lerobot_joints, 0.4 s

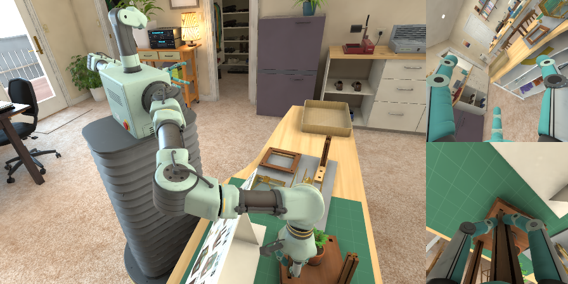R joints 101 124 -110 88 -124 94 77, 75 -714 105, 0 0 -100, 75 66 -1, 14, tips 0 -7 146, 17 10 146, -15 9 146. L joints 46 98 -66 117 2 41 123, 419 326 335, 57 -81 -13, -79 -50 -36, 142, tips 0 82 147, 71 -41 147, -71 -41 147. Torso joints 336. Base. Camera -286 -900 740, 50 69 -52, 78 -62 -7
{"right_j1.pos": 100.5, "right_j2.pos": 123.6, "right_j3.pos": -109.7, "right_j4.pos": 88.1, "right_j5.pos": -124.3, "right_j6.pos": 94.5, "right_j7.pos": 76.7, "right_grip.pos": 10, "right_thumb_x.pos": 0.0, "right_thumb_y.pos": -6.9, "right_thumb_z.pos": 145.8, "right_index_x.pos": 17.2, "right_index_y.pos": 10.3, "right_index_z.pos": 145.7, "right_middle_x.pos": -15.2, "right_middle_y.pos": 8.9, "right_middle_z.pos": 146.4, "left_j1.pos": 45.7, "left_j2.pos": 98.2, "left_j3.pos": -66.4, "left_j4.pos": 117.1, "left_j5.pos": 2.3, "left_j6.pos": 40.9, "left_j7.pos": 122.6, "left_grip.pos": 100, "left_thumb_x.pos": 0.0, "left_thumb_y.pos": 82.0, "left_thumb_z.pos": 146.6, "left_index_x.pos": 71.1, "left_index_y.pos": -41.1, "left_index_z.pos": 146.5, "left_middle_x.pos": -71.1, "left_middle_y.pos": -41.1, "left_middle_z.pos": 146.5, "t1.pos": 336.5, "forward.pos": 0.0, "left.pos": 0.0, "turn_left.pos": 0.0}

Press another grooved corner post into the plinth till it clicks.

{"right_j1.pos": 102.1, "right_j2.pos": 123.8, "right_j3.pos": -112.2, "right_j4.pos": 87.8, "right_j5.pos": -124.1, "right_j6.pos": 92.4, "right_j7.pos": 77.0, "right_grip.pos": 0, "right_thumb_x.pos": 0.0, "right_thumb_y.pos": 0.7, "right_thumb_z.pos": 141.9, "right_index_x.pos": 3.3, "right_index_y.pos": 5.5, "right_index_z.pos": 139.6, "right_middle_x.pos": 0.1, "right_middle_y.pos": 2.9, "right_middle_z.pos": 138.9, "left_j1.pos": 45.7, "left_j2.pos": 98.2, "left_j3.pos": -66.4, "left_j4.pos": 117.1, "left_j5.pos": 2.3, "left_j6.pos": 40.9, "left_j7.pos": 122.6, "left_grip.pos": 100, "left_thumb_x.pos": 0.0, "left_thumb_y.pos": 82.0, "left_thumb_z.pos": 146.6, "left_index_x.pos": 71.1, "left_index_y.pos": -41.1, "left_index_z.pos": 146.5, "left_middle_x.pos": -71.1, "left_middle_y.pos": -41.1, "left_middle_z.pos": 146.5, "t1.pos": 336.5, "forward.pos": 0.2, "left.pos": -0.1, "turn_left.pos": 0.0}
